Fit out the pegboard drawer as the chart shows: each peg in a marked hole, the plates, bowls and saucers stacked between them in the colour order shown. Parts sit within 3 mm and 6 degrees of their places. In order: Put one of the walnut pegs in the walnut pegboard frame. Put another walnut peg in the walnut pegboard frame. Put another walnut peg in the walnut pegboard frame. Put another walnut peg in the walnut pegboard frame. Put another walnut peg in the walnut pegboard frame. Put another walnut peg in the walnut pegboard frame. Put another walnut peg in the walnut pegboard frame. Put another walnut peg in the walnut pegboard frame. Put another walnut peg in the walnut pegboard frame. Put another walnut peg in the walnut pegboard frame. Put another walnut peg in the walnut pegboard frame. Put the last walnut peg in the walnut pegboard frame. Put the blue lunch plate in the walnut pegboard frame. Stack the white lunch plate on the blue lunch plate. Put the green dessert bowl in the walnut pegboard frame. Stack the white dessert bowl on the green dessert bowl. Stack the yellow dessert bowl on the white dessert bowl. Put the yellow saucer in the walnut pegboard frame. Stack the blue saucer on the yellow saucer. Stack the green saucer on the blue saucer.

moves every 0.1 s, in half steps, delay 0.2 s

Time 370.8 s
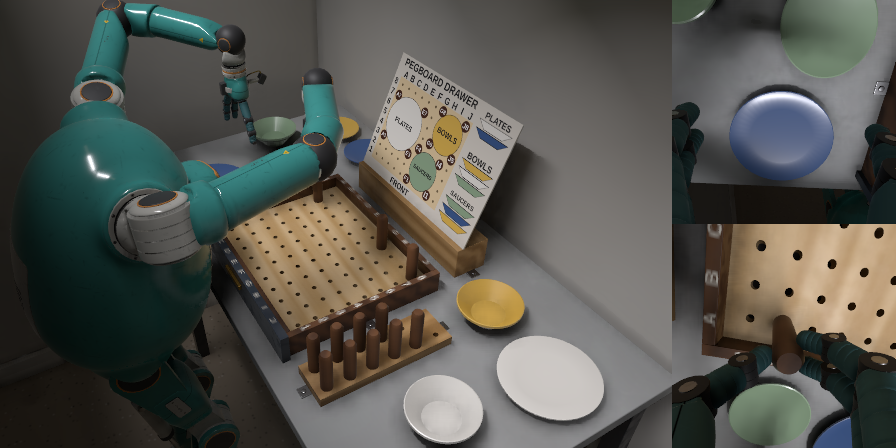C538 R486716574496600495429494430019t500483644i512518646m488518646e486661503 L433702609500600500550499413126t500575645i512426647m488426647e361637627

R503464495t500498500i500503500
R509468479501496502500t500497500m500502500
R516478460501492502500t500496501i500502500
R527486437500488500500m500502500
R533488421500484500500
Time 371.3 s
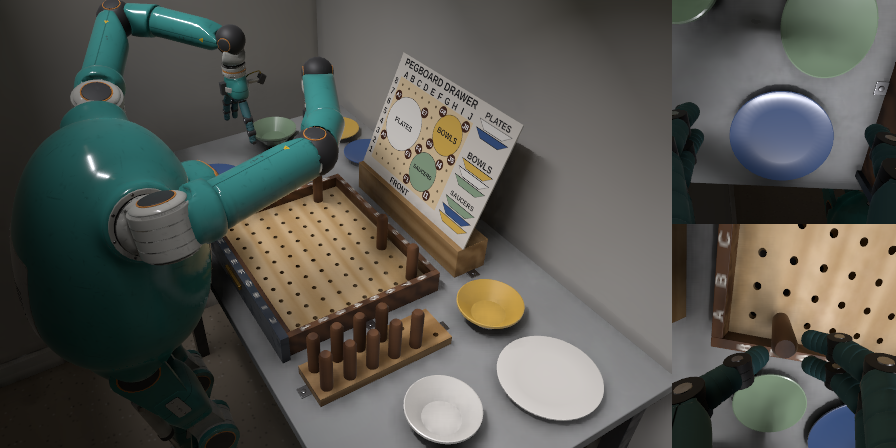C538 R487708572496600495430494429026t500479644i512522646m488522646e488657501 L433702609500600500550499413126t500575645i512426647m488426647e361637627

R539492407500482500500
R540494402500482500500t500499500
R541496400500482500500
R541498400501482502500
R541498400501482502500
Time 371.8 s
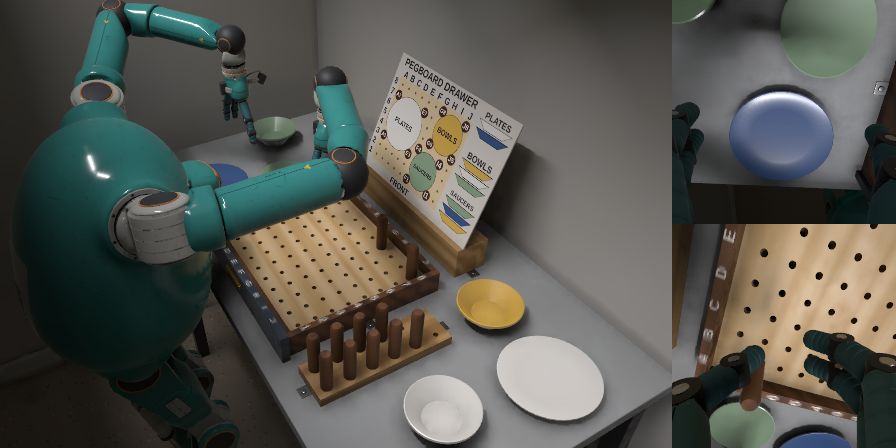C538 R495705551498600496441495420031t500476645i512523646m488524646e502657480 L433702609500600499550499413126t500575645i512426647m488426647e361637627

R541498400500482500500
R541500400500482500500
R541502400501482502500
R542502402501482502500
R542502402500482500500
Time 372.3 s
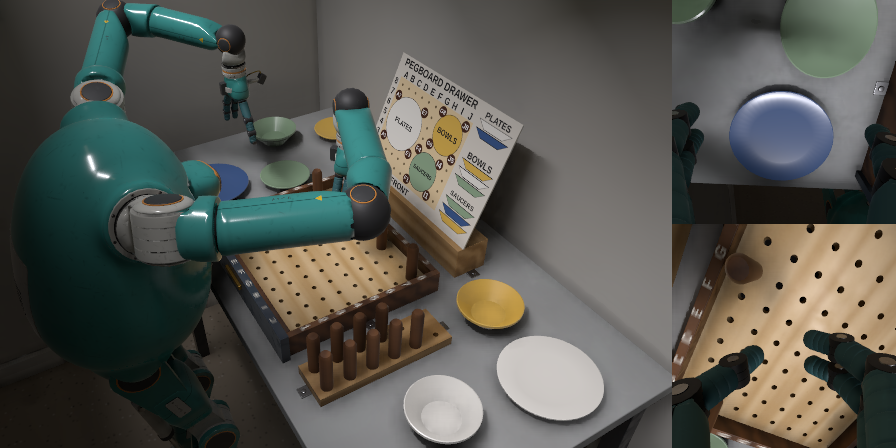C538 R506705523499600497455497411031t500475645i512523646m488524646e509657452 L433702609500600499550499413126t500575645i512426647m488426647e361637627

R541502400500482500500
R541502400501482502500
R541502400502482501500
R542504402502482499500
R543506399500482500500
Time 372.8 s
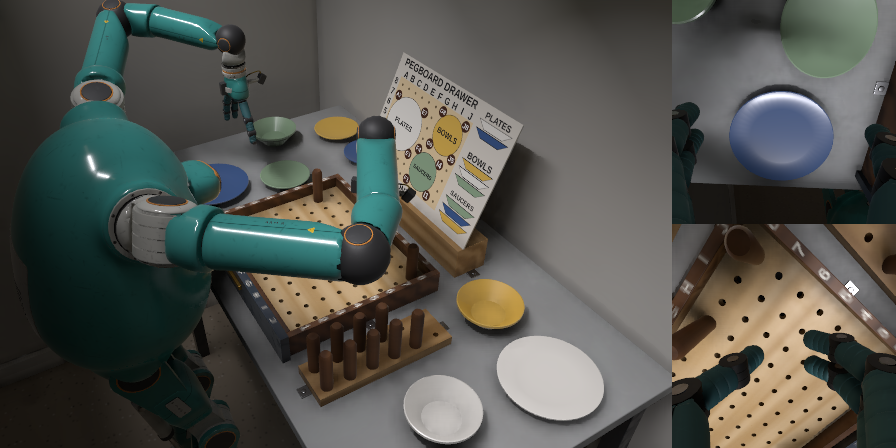C538 R517705496499600498471498404031t500475645i512523646m488524646e506656425 L433702609500600499550499413126t500575645i512426647m488426647e361637627

R542506402501482502500
R539508405502484501500
R536508412502484499500
R533510421500486500500
R526512435500488500500
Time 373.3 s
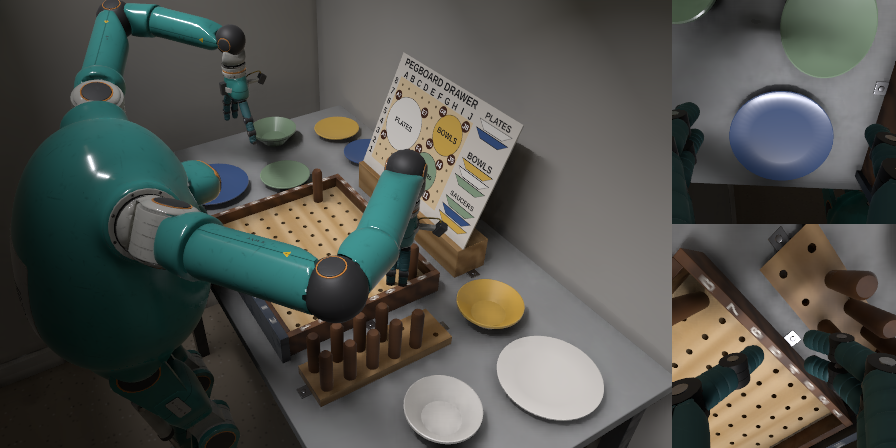C538 R528707469499600499487499401031t500475645i512523646m488524646e496652404 L433702609500600500550499413126t500575645i512426647m488426647e361637627

R520516451500490500500
R515522465500492500500
R507530481
R503534495500498500500
R501528502
